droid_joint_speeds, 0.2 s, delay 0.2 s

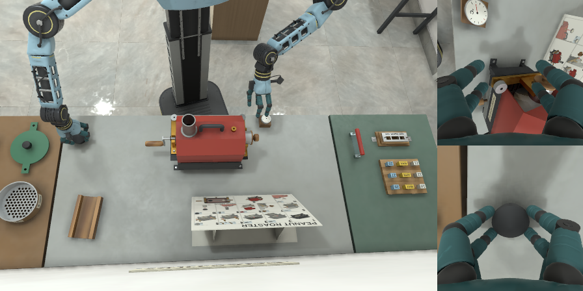R joints 26 74 -78 61 103 -39 -110, 294 -586 855, 0 0 -100, 0 100 0, 42, tips 18 -28 131, 19 30 132, -19 29 132, -19 -27 131. L joints 47 54 -87 121 22 -62 -99, 432 141 998, 49 -13 -86, 87 1 50, 68, tips 19 42 131, 19 -42 131, -19 -42 131, -19 42 131. Torso joints 912. Base. Camera 881 -247 2026, -31 17 -93, 30 95 8

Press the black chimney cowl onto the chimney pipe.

[0.02, 0.15, 0.00, 0.20, -0.05, -0.02, 0.10, 0.82, 0.000, 0.047, -0.019, 0.000, -0.066, -0.033, 0.000, -0.068, -0.033, 0.000, 0.068, -0.033, 0.00, 0.00, 0.00, 0.00, 0.00, 0.00, 0.00, 0.39, 0.000, 0.000, 0.000, 0.000, 0.000, 0.000, 0.000, 0.000, 0.000, 0.000, 0.000, 0.000, 0.000, 0.000, 0.000, 0.00]
